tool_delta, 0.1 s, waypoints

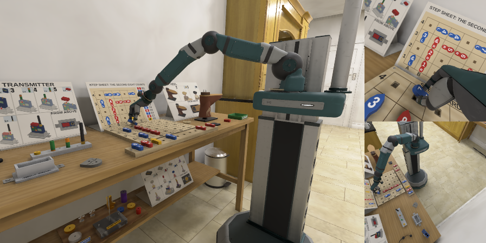R -282 217 1023, -22 95 -23, -75 -2 67, 5, tips 15 32 124, 15 60 125, 7 44 64. Base. Camera 250, 0 21 98, 100 -1 0

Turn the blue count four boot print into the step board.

R502500504501499502495t501510497i502490497m500500501 B500500500
